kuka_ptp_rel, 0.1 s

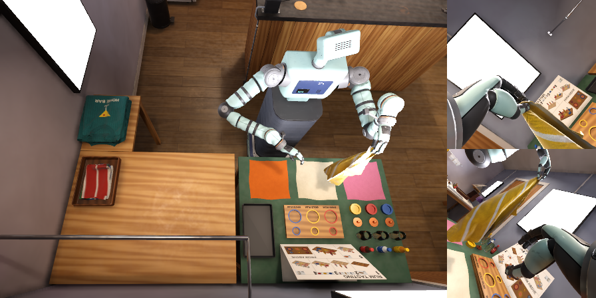R joints 37 60 -48 124 15 -22 62, 467 -77 261, 47 52 -71, 48 52 71, 49, tips 12 9 104, 17 70 105, 3 70 105. L joints 77 25 -1 110 86 -149 84, 519 145 560, 46 -8 -88, -87 16 -47, 0, tips 12 -36 103, 17 -46 105, 4 -44 104. Torso joints 315. Base. Camera 896 -537 1495, -37 4 -93, 0 100 4

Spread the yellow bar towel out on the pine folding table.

R: PTP_REL {A1 0.05, A2 -0.03, A3 -0.04, A4 -0.03, A5 0.02, A6 -0.04, A7 0.00}
R: GRIP(48.8)
L: PTP_REL {A1 -0.03, A2 0.01, A3 0.04, A4 -0.01, A5 -0.04, A6 0.05, A7 -0.08}
L: GRIP(0.4)
SET_base({forward -5.7, left -20.9, turn_left 0.01})
